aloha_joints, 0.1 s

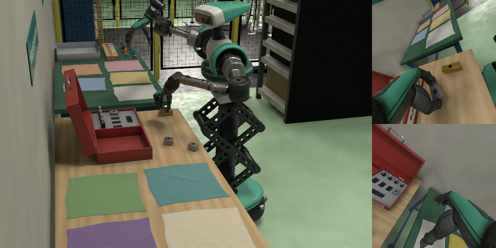R joints 111 29 -62 102 -108 109 -115, 480 -50 375, 0 0 -100, 100 0 0, 96, tips 15 -12 123, 21 106 124, 4 106 125, -13 107 122, -28 104 102. L joints 28 84 -27 134 91 -53 -17, 379 193 86, 0 -1 -100, -51 86 -1, 37, tips 15 -21 124, 24 -72 125, 7 -73 125, -10 -42 56, -22 -41 51. Torso joints 228. Base. Camera 697 2283 951, -19 -89 -41, -98 19 2
[0.491, 1.458, -0.476, 2.331, 1.593, -0.920, -0.296, 0.38, 0.015, -0.021, 0.124, 0.024, -0.072, 0.125, 0.007, -0.073, 0.125, -0.010, -0.042, 0.056, -0.022, -0.041, 0.051, 1.937, 0.499, -1.081, 1.787, -1.891, 1.904, -2.000, 1.00, 0.015, -0.012, 0.123, 0.021, 0.106, 0.124, 0.004, 0.106, 0.125, -0.013, 0.107, 0.122, -0.028, 0.104, 0.102, 0.228, 0.000, 0.000, 0.000]

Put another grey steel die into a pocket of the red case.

[0.573, 1.372, -0.460, 2.301, 1.526, -1.027, -0.162, 0.23, 0.017, -0.042, 0.119, 0.023, -0.061, 0.122, 0.006, -0.063, 0.122, -0.010, -0.042, 0.056, -0.021, -0.041, 0.052, 1.936, 0.499, -1.081, 1.787, -1.891, 1.904, -2.000, 1.00, 0.015, -0.012, 0.123, 0.021, 0.106, 0.124, 0.004, 0.106, 0.125, -0.013, 0.107, 0.122, -0.028, 0.104, 0.102, 0.228, 0.000, 0.000, 0.000]
